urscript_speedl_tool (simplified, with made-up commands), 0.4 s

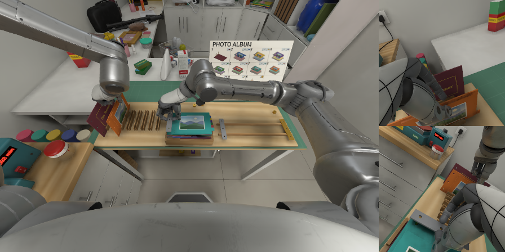R -85 432 333, -10 99 -11, -99 -10 -1, 5, tips 17 35 123, 19 66 124, 7 47 73, -11 45 64. L -333 403 423, -3 93 37, 100 4 0, 4, tips 16 -35 135, 17 -65 136, 7 -47 80, -11 -44 71. Base. Head 0 55. Camera 540, 0 82 57, 100 0 0

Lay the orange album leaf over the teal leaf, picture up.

right: speedl(in_tool([-0.001, 0.000, 0.009, 0.00, 0.00, 0.00]), a=5)
right: rq_move(250)
right: set_thumb([0.000, -0.002, 0.000])
right: set_index([-0.002, 0.002, 0.000])
right: set_middle([0.000, 0.000, 0.008])
right: set_ring([0.000, 0.000, 0.003])
left: speedl(in_tool([-0.004, 0.002, 0.015, 0.00, 0.00, 0.00]), a=5)
left: rq_move(244)
left: set_thumb([0.000, 0.000, 0.000])
left: set_index([0.000, 0.000, 0.000])
left: set_middle([0.000, 0.000, 0.000])
left: set_ring([0.000, 0.000, 0.000])
set_base([0.000, 0.000, 0.000])
set_head([0.00, 0.00])
